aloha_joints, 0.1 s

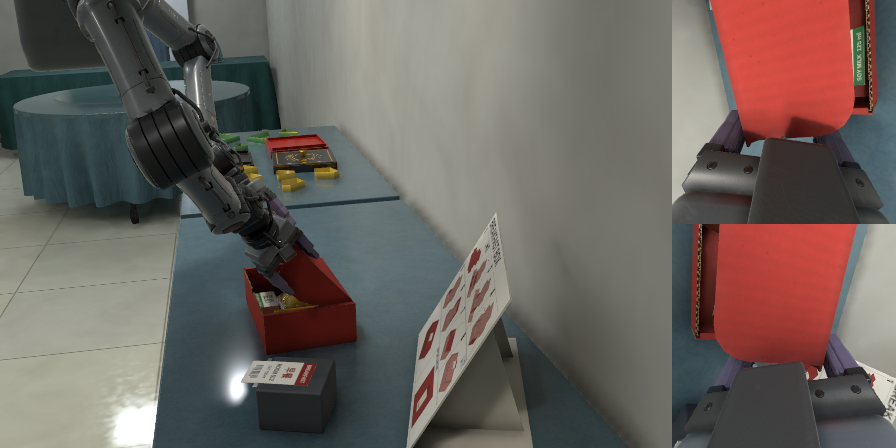R joints 20 50 -86 109 13 -37 -37, 348 -117 943, 54 36 -76, 68 34 65, 77. L joints 51 46 -126 109 25 -40 -18, 345 130 943, 54 -35 -76, -69 33 -64, 77. Torso joints 669. Base. Camera 107 -1515 1479, 21 93 -30, 97 -24 -4
[0.885, 0.801, -2.201, 1.907, 0.440, -0.701, -0.317, 0.82, 0.344, 0.866, -1.494, 1.904, 0.224, -0.639, -0.637, 0.82, 0.669, 0.000, 0.000, 0.000]

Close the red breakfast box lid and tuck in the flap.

[0.752, 0.762, -2.200, 1.824, 0.709, -0.654, -0.534, 0.82, 0.283, 0.823, -1.558, 1.833, 0.481, -0.551, -0.822, 0.82, 0.669, 0.000, 0.000, 0.000]
